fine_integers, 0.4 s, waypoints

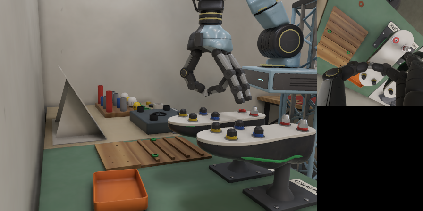R 414 427 221, 0 0 -100, -83 56 0, 9, tips 0 -18 158, 30 101 173, 0 15 160, -30 102 173. Camera 526 1162 316, 2 -98 -18, -100 -3 1
41449,42705,22097,-14663,27773,-70,947,0,-1797,15794,3034,10091,17334,0,1480,16024,-3034,10206,17316

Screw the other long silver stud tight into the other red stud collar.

35561,42505,21558,-19931,24307,35,0,0,-1510,15686,3034,10054,17353,0,1045,15775,-3034,10169,17335
